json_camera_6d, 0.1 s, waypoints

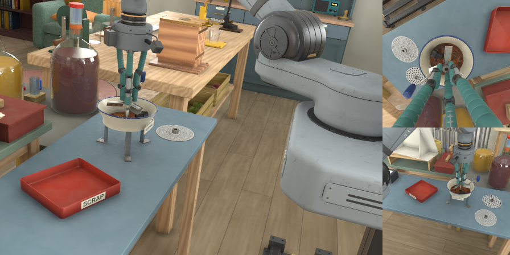R -170 -82 1156, -12 91 39, 5 40 -91, 20. Camera 550, 12 -91 -39
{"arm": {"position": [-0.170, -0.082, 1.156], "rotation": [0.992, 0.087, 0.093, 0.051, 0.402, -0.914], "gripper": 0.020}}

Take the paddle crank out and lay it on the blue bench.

{"arm": {"position": [-0.164, -0.105, 1.141], "rotation": [0.992, 0.085, 0.093, 0.051, 0.402, -0.914], "gripper": 0.000}}
